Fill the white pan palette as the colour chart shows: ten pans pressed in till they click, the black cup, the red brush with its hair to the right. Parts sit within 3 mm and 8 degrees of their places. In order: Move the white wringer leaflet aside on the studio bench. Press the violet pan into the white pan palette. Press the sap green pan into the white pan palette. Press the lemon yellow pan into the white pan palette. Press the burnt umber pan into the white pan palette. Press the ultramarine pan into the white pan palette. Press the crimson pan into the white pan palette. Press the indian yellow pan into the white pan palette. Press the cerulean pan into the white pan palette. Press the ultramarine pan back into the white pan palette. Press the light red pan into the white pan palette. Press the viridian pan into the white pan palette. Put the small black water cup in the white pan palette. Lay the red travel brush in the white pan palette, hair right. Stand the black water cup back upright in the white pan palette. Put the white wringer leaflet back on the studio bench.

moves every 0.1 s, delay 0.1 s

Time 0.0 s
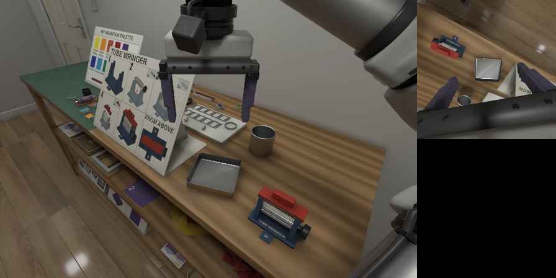C537 R501548323500600499400500500110e567532280 E500537

hold
R500498500
R500494500e500494500
R500488500e500487500
R500482500e501482500
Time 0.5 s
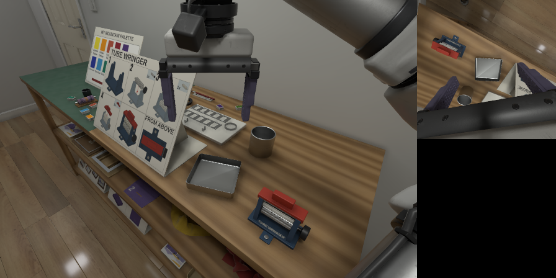C537 R501547323500600499400500500110e567532280 E500537

R500478500e500479500
R500473500e498476500
R500475500e499477500
R500477500e499478500
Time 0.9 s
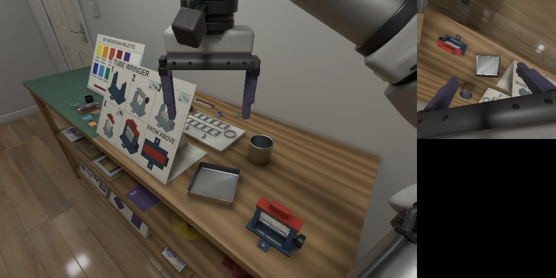C537 R501546324500600499400500500110e566532280 E500537

R500480500e500480500
R500480500e500480500
R500480500e500479500
R500479500e500479500
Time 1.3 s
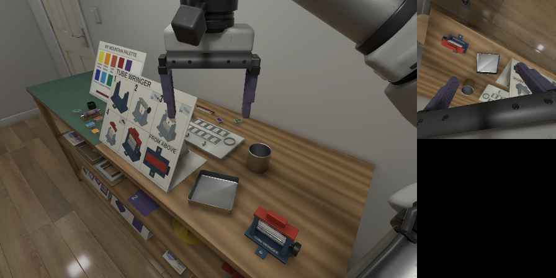C537 R501546323500600499400500500110e566532280 E500537

R500480500e500480500
R500480500e500480500
R500480500e500480500
R500480500e500480500
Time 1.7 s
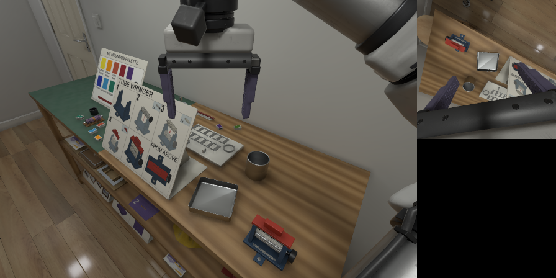C537 R501546323500600499400500500110e566532280 E500537

R500481500e500481500
R500482500e500481500
R500482500e500481500
R500482500e501481500
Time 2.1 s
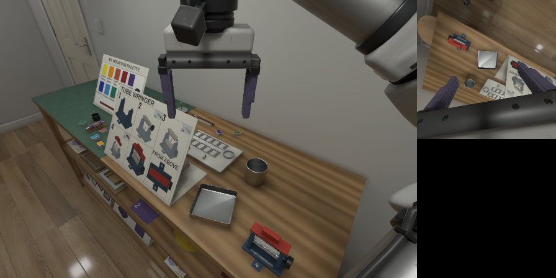C537 R501546323500600499400500500110e566532280 E500537

R500483500e502481500
R500488500e502484500
R500494500
hold
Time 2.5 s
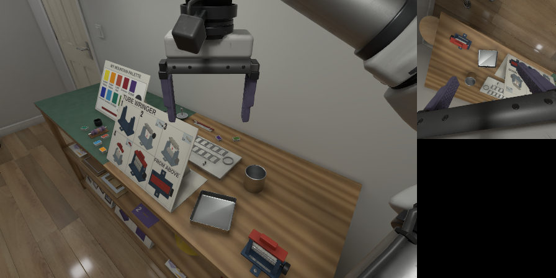C537 R501548323500600499400500500110e567532280 E500537

hold
hold
hold
R495501511500500500460
R490504524501499501460
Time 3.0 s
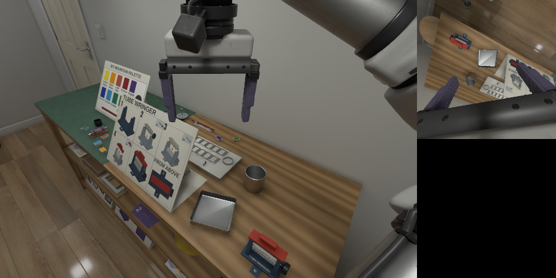C537 R501547323500600499400500500110e567532280 E500537

R483508539503496504460
R478511550506494507460e489510529
R475515557508492510460e490516531
R473518559510490512465e491522532
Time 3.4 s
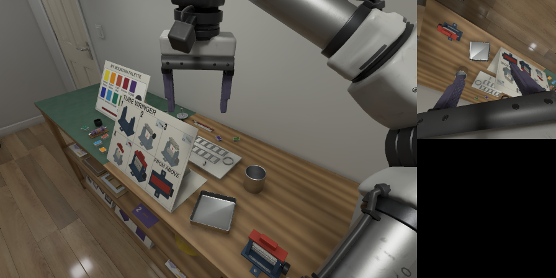C537 R494550339495600503400495495079e562534290 E500537

R472521560510488514500e493530533
R473522559510487515500e493534532
R473524558510486516500e492538531
R473525557509485516500e489540530
